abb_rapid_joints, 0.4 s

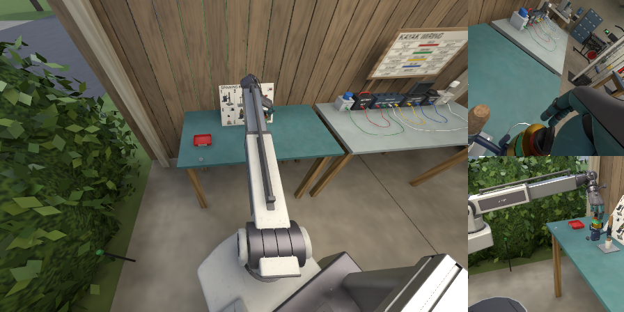R joints 27 97 252 -37 -98 89, 656 -430 244, 1 0 -100, -50 -86 0, 51, tips 15 15 122, 23 81 123, 6 81 123, -9 32 78, -19 32 70. Torso joints 670. Base. Camera 21 133 826, 56 -31 -77, -48 -88 0
MoveAbsJ [26.7,97.4,252.0,-37.3,-97.7,88.6], vmax, fine, tool0;
g_MoveTo 51.3;
Set_thumb [15.3,14.5,122.0];
Set_index [23.3,80.7,123.0];
Set_middle [5.9,81.1,122.8];
Set_ring [-9.0,31.6,77.9];
Set_little [-18.5,32.4,69.9];
Set_torso [670.3];
Set_base [0.0,0.0,0.0];

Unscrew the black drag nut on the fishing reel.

MoveAbsJ [26.7,97.4,250.6,-37.3,-97.8,88.5], vmax, fine, tool0;
g_MoveTo 49.9;
Set_thumb [15.3,15.9,122.0];
Set_index [23.3,78.8,123.0];
Set_middle [5.9,79.0,122.8];
Set_ring [-9.0,31.4,77.3];
Set_little [-18.1,32.8,70.4];
Set_base [-0.3,-0.1,0.0];
